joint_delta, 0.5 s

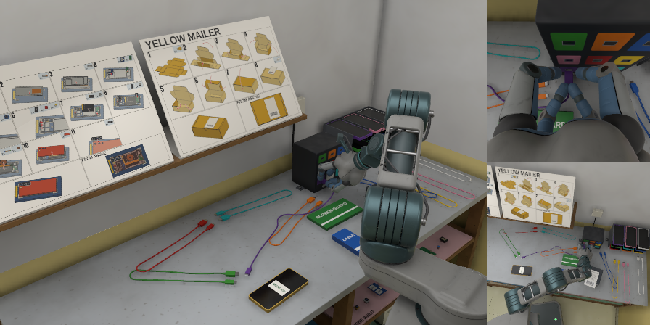R joints 11 66 49 94 -38 8 91, 534 -482 58, 67 -22 -71, -69 -52 -50, 21, tips 0 -30 158, 30 0 157, 0 10 153, -10 0 155. Torso joints 580. Base. Camera 37 814 854, 48 -74 -47, -85 -53 -1

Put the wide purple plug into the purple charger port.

R498504516501482464495485t500501501i500500500m500490494r510500495 B500500500
